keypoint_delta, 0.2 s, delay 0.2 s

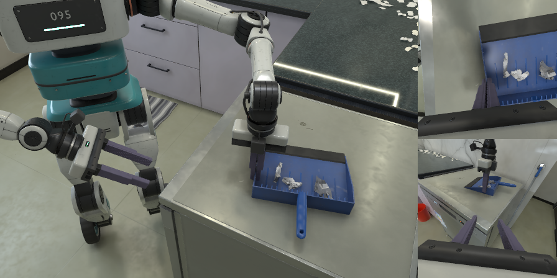R -170 641 559, 85 53 2, 3 0 -100, 62. L 113 701 598, 0 100 0, 97 0 -23, 2. Camera 728, -1 69 72, 100 2 0

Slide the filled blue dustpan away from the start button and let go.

R500500500500500500500500500 L500500499531500494469499509
